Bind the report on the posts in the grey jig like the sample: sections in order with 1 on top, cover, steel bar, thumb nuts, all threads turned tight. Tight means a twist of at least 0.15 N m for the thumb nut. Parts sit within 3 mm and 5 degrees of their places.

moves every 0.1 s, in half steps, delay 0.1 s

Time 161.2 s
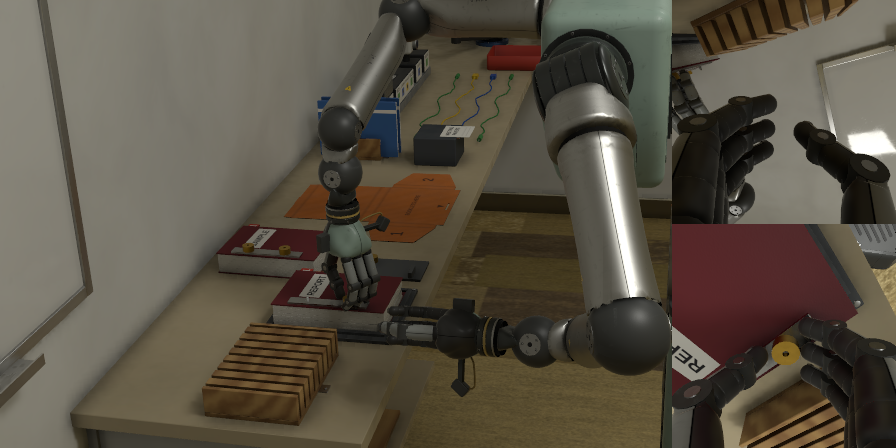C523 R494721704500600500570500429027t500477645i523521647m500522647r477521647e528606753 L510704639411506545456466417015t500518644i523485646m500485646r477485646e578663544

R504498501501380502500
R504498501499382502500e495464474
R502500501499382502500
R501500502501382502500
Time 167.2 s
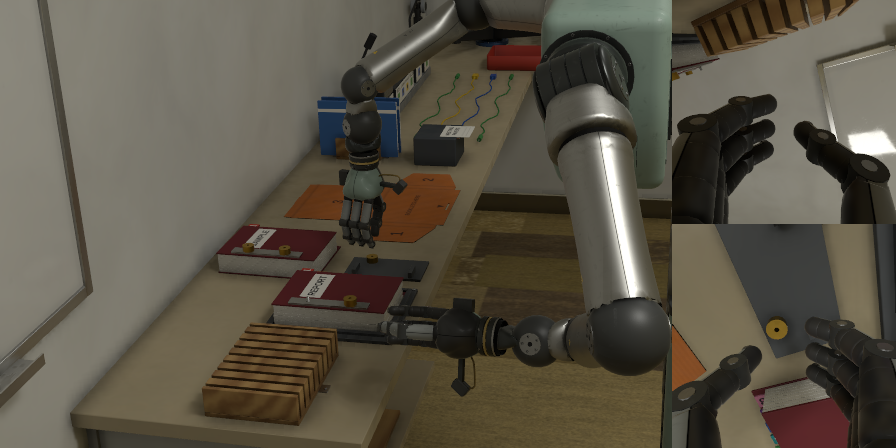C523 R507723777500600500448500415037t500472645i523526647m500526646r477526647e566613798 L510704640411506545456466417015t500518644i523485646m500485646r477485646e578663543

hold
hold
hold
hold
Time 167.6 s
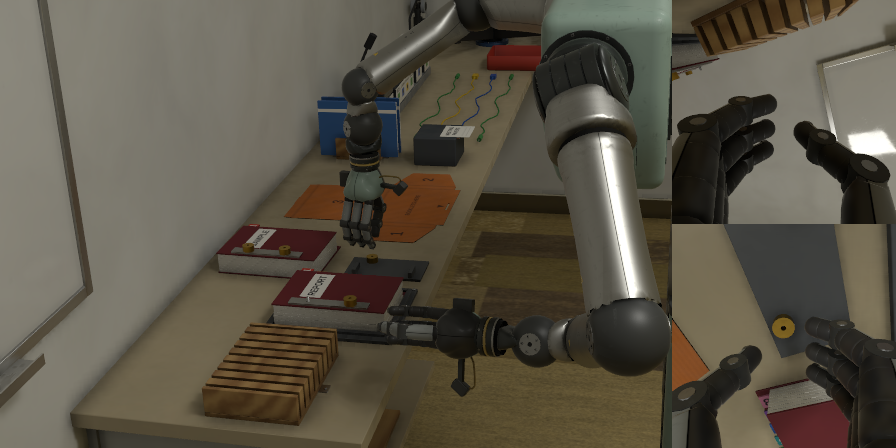C523 R507724778500600500448500415037t500472645i523526647m500526646r477526647e566614798 L510704639411506545456466417015t500518644i523485646m500485646r477485646e578663543

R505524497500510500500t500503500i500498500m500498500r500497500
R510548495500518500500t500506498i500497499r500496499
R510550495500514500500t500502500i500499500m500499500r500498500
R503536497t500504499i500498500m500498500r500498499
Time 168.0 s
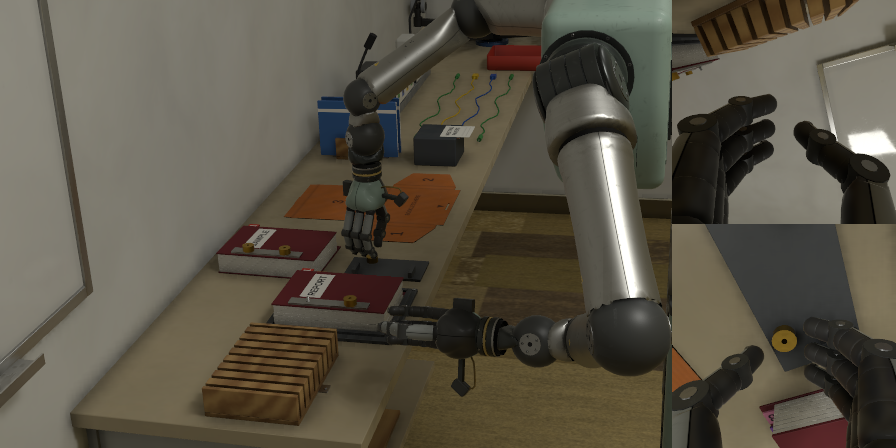C523 R508731777500600500441500419032t500475645i523524646m500525646r477524647e566617797 L510704640411506545456466417015t500518644i523485646m500485646r477485646e578663543

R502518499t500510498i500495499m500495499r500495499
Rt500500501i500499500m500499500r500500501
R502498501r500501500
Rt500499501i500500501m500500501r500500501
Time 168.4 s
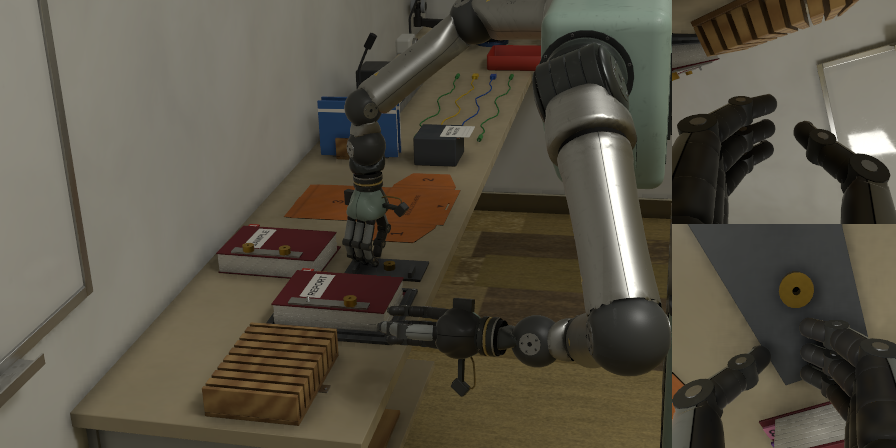C523 R508734777500600500440500420025t500479644i523522646m500522646r477522646e565620796 L510704640411506545456466417015t500518644i523485646m500485646r477485646e578663543

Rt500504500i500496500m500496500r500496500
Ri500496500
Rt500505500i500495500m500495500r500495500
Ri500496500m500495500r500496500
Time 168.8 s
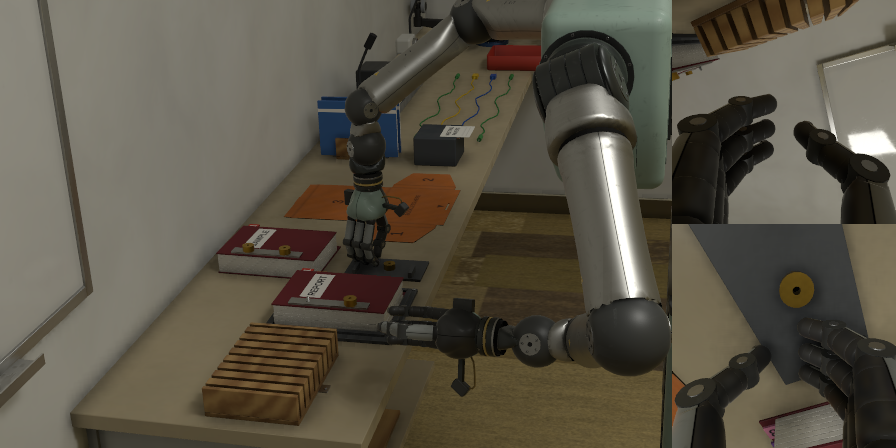C523 R508734777500600500440500420021t500480645i523519646m500519646r477519647e565620796 L510704640411506545456466417015t500518644i523485646m500485646r477485646e578663543

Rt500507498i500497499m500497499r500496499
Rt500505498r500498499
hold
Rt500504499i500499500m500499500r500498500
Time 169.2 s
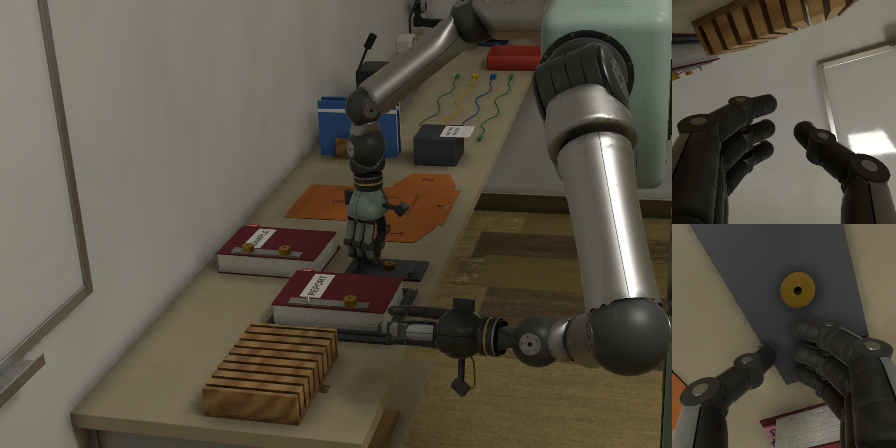C523 R508734777500600500440500420013t500485644i523516646m500516646r477515646e565620796 L510704640411506545456466417015t500518644i523485646m500485646r477485646e578663543

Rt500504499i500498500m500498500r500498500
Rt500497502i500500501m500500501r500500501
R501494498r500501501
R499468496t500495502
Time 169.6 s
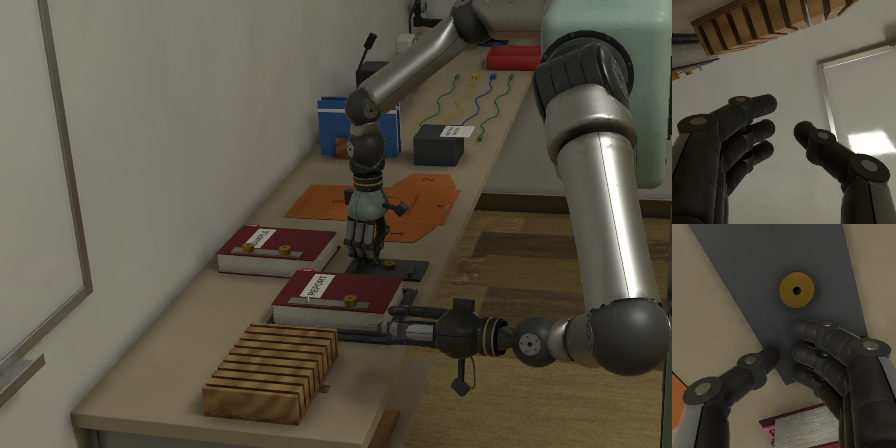C523 R508734777500600500440500420011t500487644i523515646m500515646r477514646e565620796 L510704640411506545456466417015t500518644i523485646m500485646r477485646e578663543

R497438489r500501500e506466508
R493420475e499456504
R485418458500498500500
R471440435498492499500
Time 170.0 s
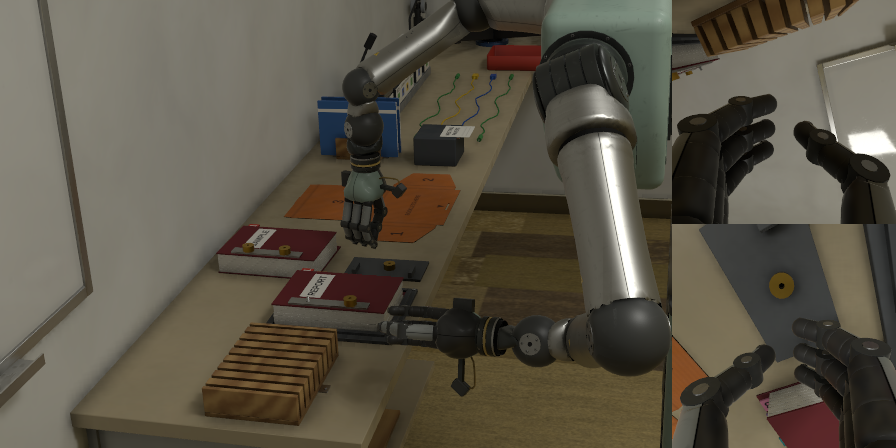C523 R507723775500600500440500420015t500483645i523516646m500516646r477515647e566614798 L510704640411506545456466417015t500518644i523485646m500485646r477485646e578663543

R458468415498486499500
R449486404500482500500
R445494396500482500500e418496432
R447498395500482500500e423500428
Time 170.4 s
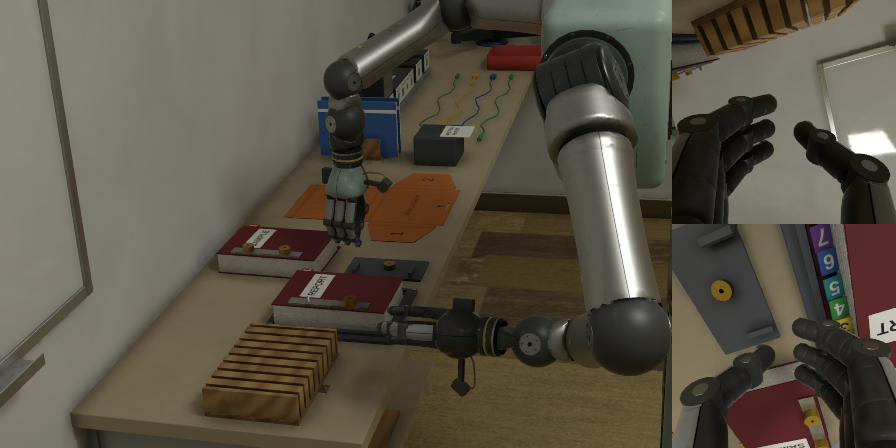C523 R496714755500600500450499414015t500483645i523516646m500516646r477515647e555611791 L510704640411506545456466417015t500518644i523485646m500485646r477485646e578663543

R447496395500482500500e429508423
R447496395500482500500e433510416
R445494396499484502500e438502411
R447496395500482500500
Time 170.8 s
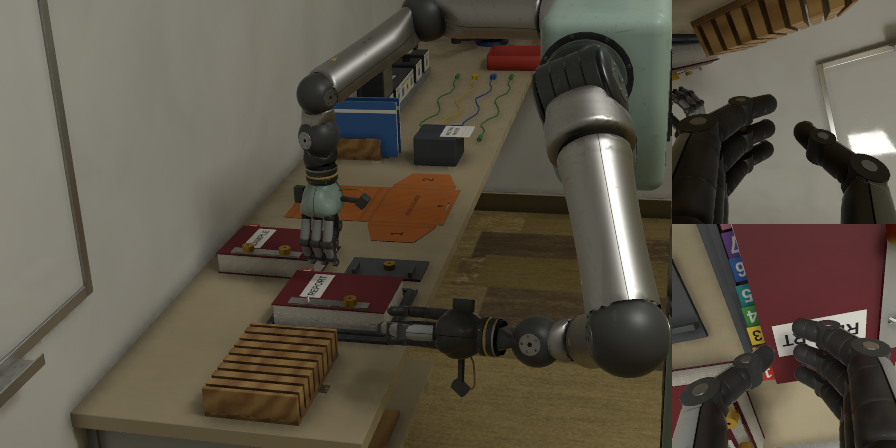C523 R484714733500600500461500408015t500483645i523516646m500516646r477515647e540612774 L510704639411506545456466417015t500518644i523485646m500485646r477485646e578663543

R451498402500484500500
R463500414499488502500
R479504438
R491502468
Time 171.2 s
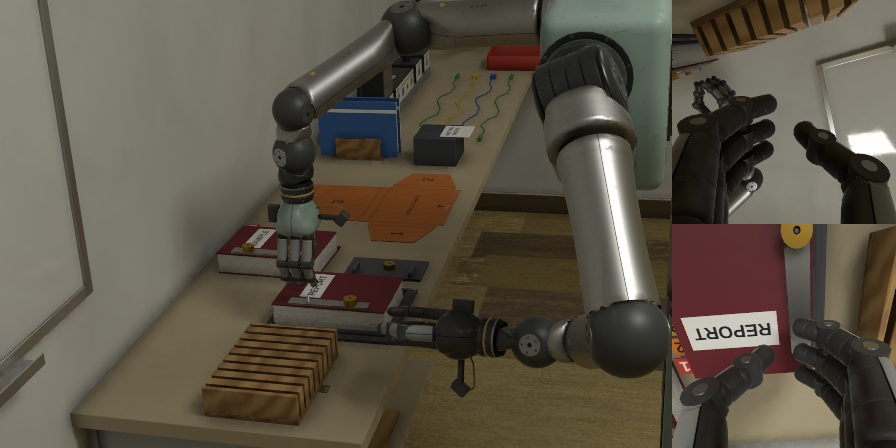C523 R474714713500600500471500404015t500483645i523516646m500516646r477516647e529613754 L510704639411506545456466417015t500518644i523485646m500485646r477485646e578663543

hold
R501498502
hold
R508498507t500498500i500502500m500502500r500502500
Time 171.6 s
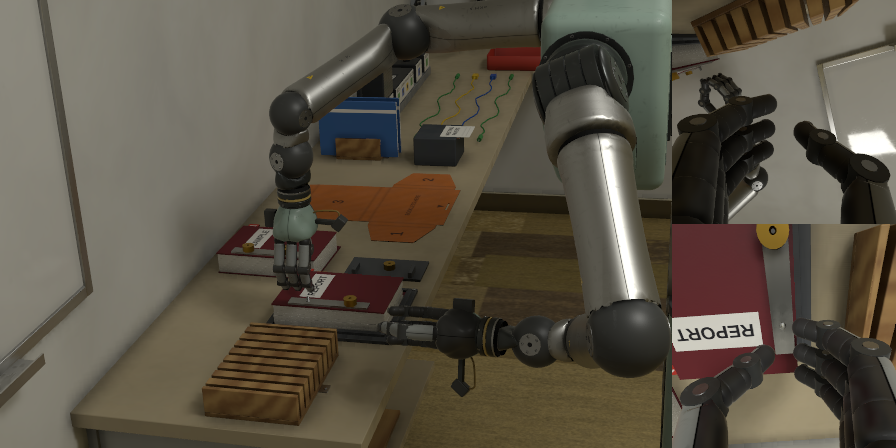C523 R473714710500600500471500404015t500483645i523516646m500516646r477516647e528614750 L510704639411506545456466417015t500518644i523485646m500485646r477485646e578663543

R534498541t500494500i500505500m500505500r500505500
R560500580t500491500i500508500m500509500r500509500e538488592
R575500601t500491500i500509500m500509500r500509500
R577500602t500493500
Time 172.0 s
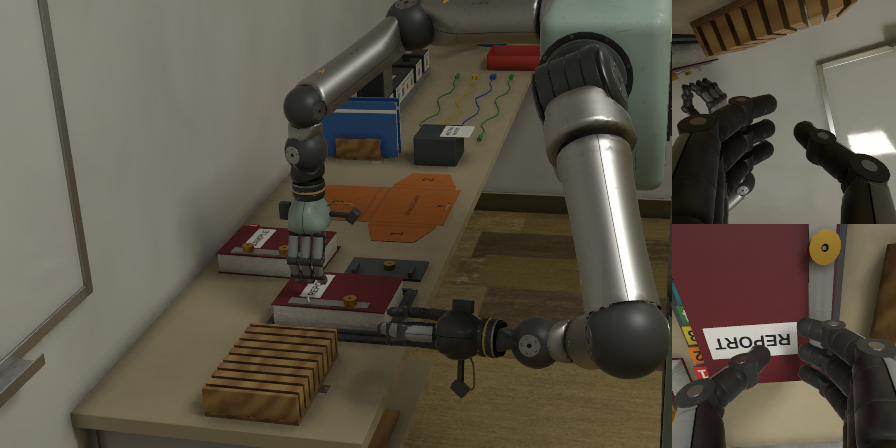C523 R481715721499600500471500404026t500478645i523521646m500521646r477521647e532613760 L510704639411506545456466417015t500518644i523485646m500485646r477485646e578663543

R575500599
R574500595
R574502597e573490580
R572504596e572486569
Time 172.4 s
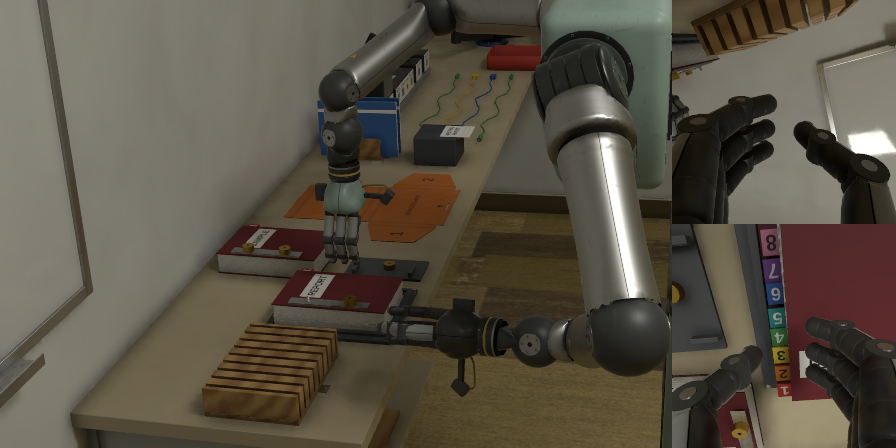C523 R498715742499600499471499404036t500473645i523526646m500526646r477526647e546611782 L510704639411506545456466417015t500518644i523485646m500485646r477485646e578663543

R567510590e574498561
R559520582e565504548
R555534574e556512537
R542536562
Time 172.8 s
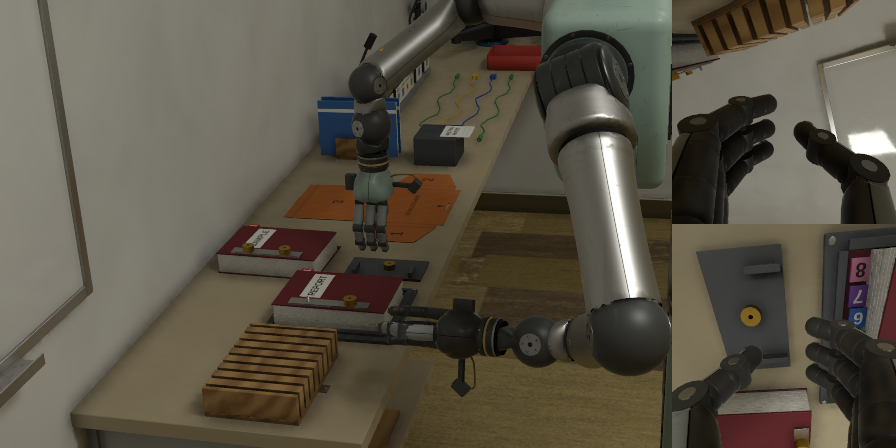C523 R511719761500600499471499404036t500472645i523526646m500526646r477526647e563610796 L510704640411506545456466417015t500518644i523485646m500485646r477485646e578663543

R527524537
R509506513502500501500
hold
R501498496
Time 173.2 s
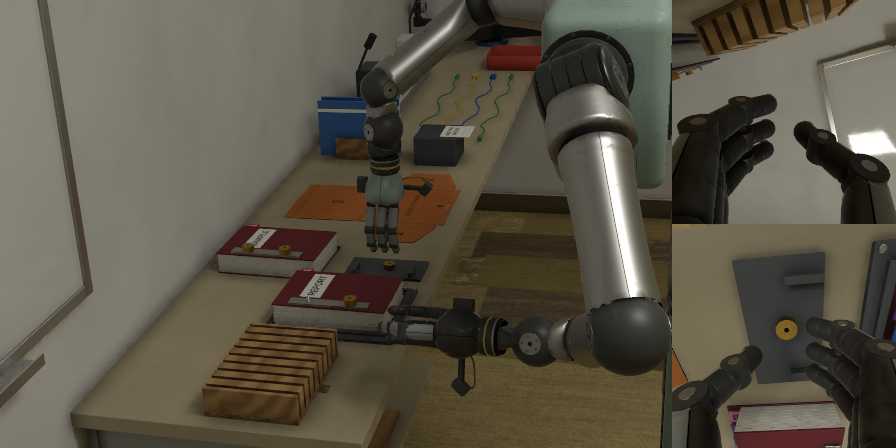C523 R516723768499600500471499404036t500472645i523526646m500526646r477526647e570612800 L510704640411506545456466417015t500518644i523485646m500485646r477485646e578663543

hold
hold
R501528498t500501500
R501554496t500506498i500497499m500497499r500497499
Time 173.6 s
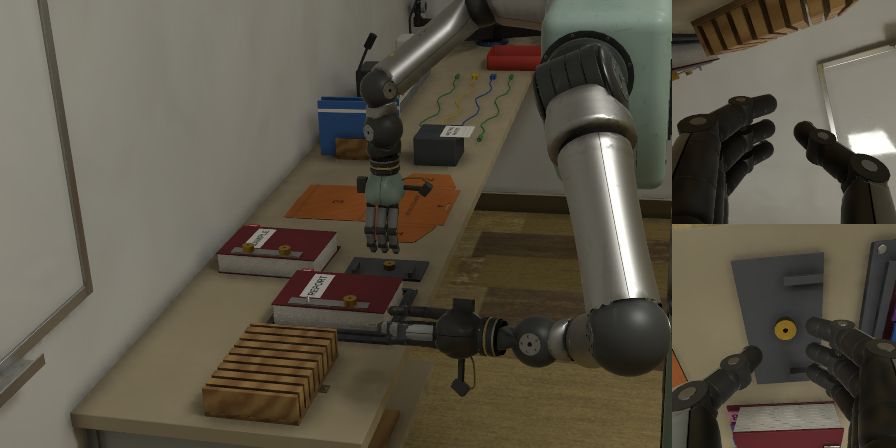C523 R516723768499600500471500404036t500472645i523526646m500526646r477526647e569612800 L510704640411506545456466417015t500518644i523485646m500485646r477485646e578663543

R501556496t500502500i500499500m500499500r500499500
R501540498t500504499i500498500m500498500r500498500
R502518499t500510497i500495499m500495499r500494499
R502504499t500500501i500501500m500501500r500501500
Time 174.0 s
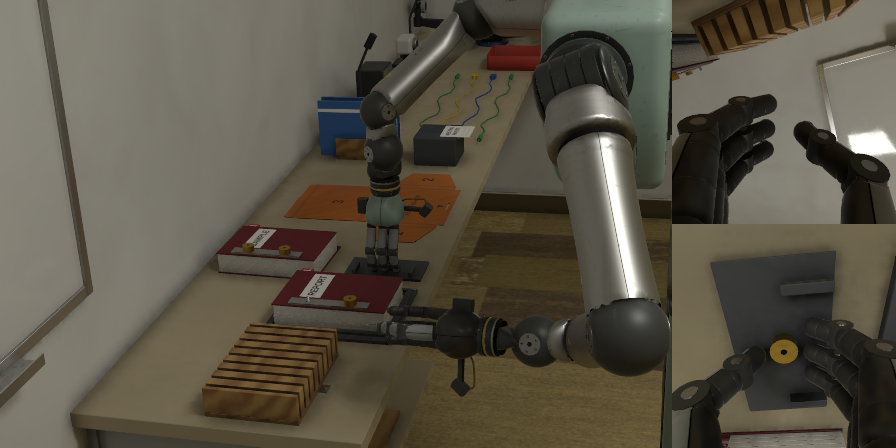C523 R516734767500600500471500404031t500476644i523525646m500524646r477524646e567618798 L510704640411506545456466417015t500518644i523485646m500485646r477485646e578663543

R502500499500500500500t500506499i500497500m500497500r500497500
Rt500498502i500500501m500500501r500500501
Rt500502501i500497501m500497501r500496501
Rt500502501i500496500m500496500r500496500
Rt500503501i500495500m500495500r500495500
